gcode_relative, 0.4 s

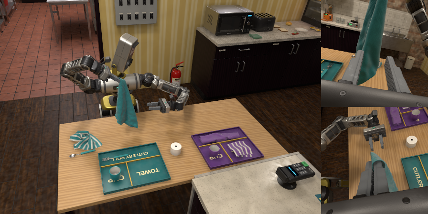R 428 -56 444, 0 79 -62, 100 1 0, 2. L 426 134 223, -1 -99 12, -100 1 -2, 37. Base. Camera 1707 -229 1178, -77 26 -58, 29 95 4

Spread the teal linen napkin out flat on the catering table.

T1 G91 G1 X-0.2 Y-1.5 Z4.3 A-1.4 B0.3 C0.0 S2.9
T2 G91 G1 X0.3 Y-1.9 Z-4.3 A-2.9 B0.5 C0.2 S37.1
